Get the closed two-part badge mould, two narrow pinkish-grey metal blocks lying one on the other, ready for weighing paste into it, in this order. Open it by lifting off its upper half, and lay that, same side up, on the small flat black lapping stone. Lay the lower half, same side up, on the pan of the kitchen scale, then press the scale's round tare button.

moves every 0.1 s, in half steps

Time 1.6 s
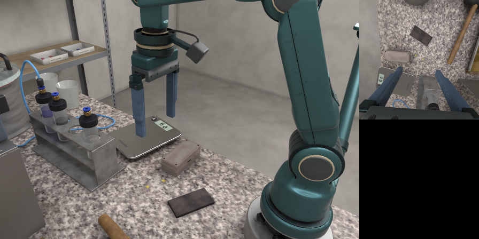C532 R490572361500600500441500419080

R500500500500500500488
R504504506500490500500
R513508517500474500500
R519512525500462500500
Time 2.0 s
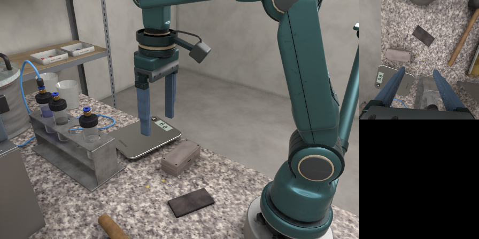C532 R492573362500600500448500414068

R522514531500454500500
R522514531500452500500
R522516531500452500500
R522516531500452500500
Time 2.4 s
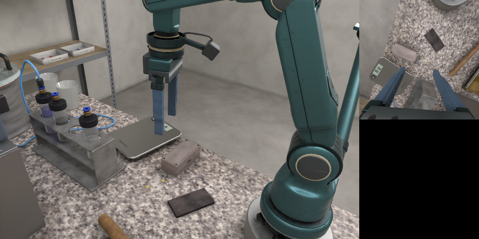C532 R495575368500600500474500403068

R522518531500452500500
R522518531502452500500
R522520529502452500500
R522522529502452500500
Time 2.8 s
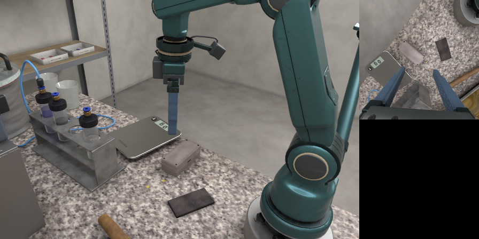C532 R499579373500600500502500400068

R520524527500452500500
R517526525500452500500
R517530523500452500500
R515532521502452500500
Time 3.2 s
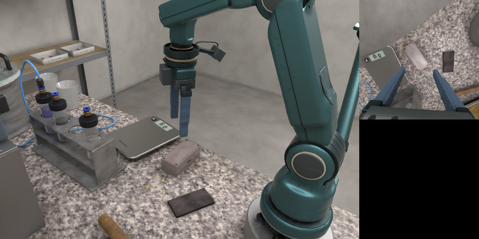C532 R502583377499600500530500405068

R513534519502452500500
R511536515502452500500
R509538512500452498500
R506538508500452500500
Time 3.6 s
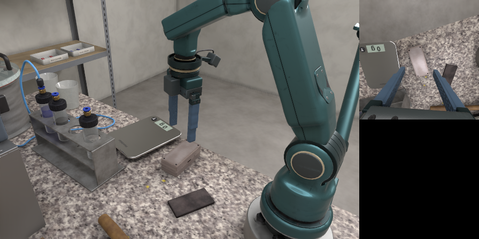C532 R504590380500600500556500417068

R504540506500452500500
R502540502500454500500
R500542500500454500500
R500532500500462500500
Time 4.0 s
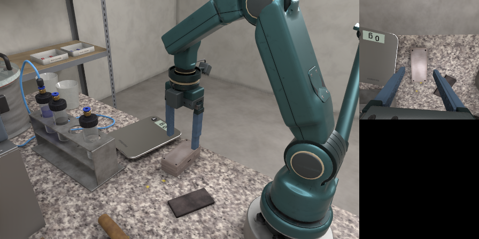C532 R504597380500600500577500436068

R500520500
hold
hold
hold
R500514500
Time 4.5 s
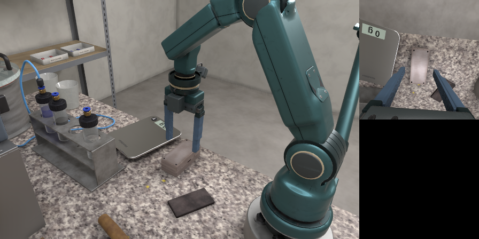C532 R504598380500600500581500441068

R500528500
R500538500
R500538500
R500532500
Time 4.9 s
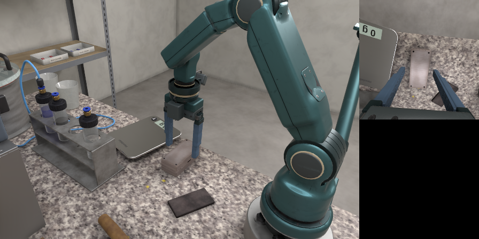C532 R504603380500600500581500441068

R500526500
R498516502
R500508500
hold
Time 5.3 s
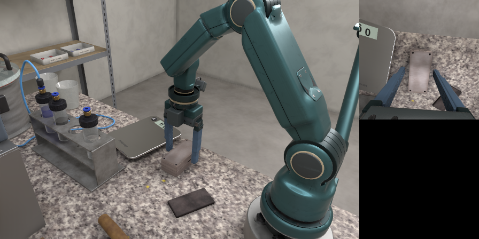C532 R504607380500600500581500441068

R500500500
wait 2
R500500500500500500460
R500500500500500500460
R500500500500500500460
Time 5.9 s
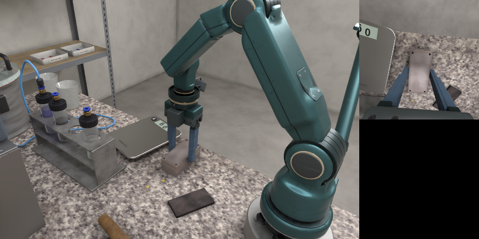C532 R504607380500600500581500441047

R500500500500500500490
R500490500500502500490
R500474498500504500490
R501458484502512500500
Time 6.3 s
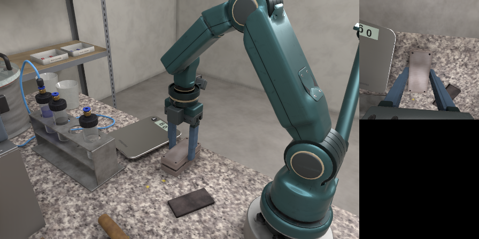C532 R504605380500600500580500440047

R506452456500522500500
R510460423500532500500
R514474395500538500500
R517490377498542500500
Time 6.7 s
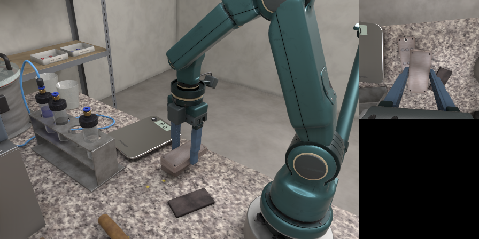C532 R506599367500600501567501426047

R519500371498544500500
R518514385498542500500
R513530415498536500500
R509536447498526500500
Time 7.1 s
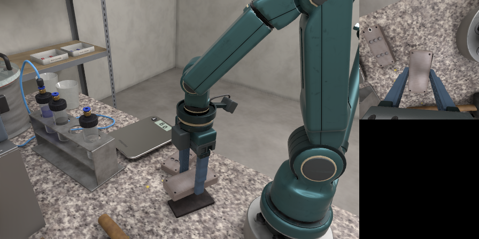C532 R509602349500600501548501412047

hold
hold
hold
hold
R498512500
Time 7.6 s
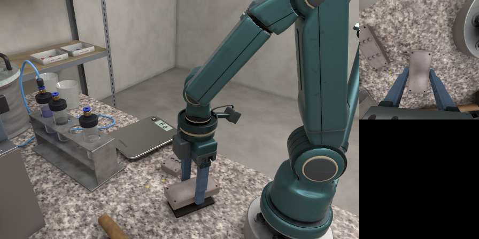C532 R509604347500600500545500410047

R498522500
R500526500
R500522500
R500516500
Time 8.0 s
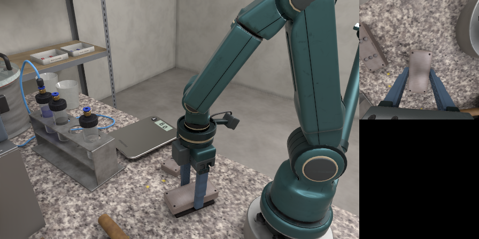C532 R509608347500600500545500411047

R500512500
hold
hold
hold
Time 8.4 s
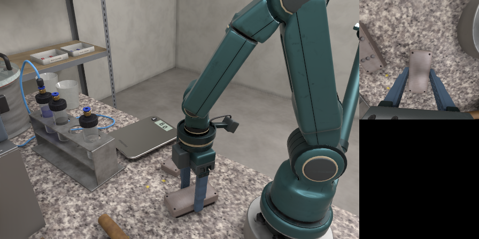C532 R509610347500600500545500411047

R500502500500500500521
hold
hold
R500500500
hold
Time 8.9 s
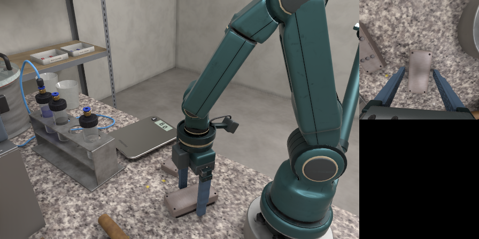C532 R509610347500600500545500411068

hold
R498476502500496502500
R498454508498490502500
R494440534494478506500
R492442565492468506500
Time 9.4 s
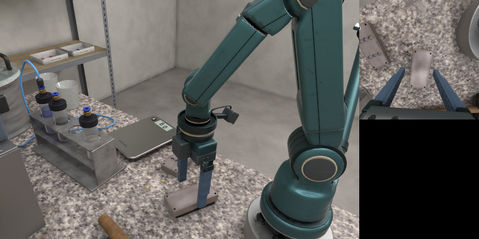C532 R508604349498600499550500413068

R487458597492462508500
R486478615493458510500
R485494621493458510500
R486506617493460510500
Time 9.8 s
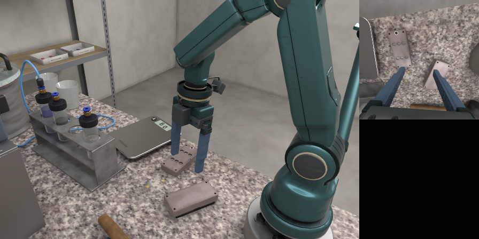C532 R506598366493599492568499427068

R489518595494466508500
R492528569496472508500
R496524538498482504500
hold
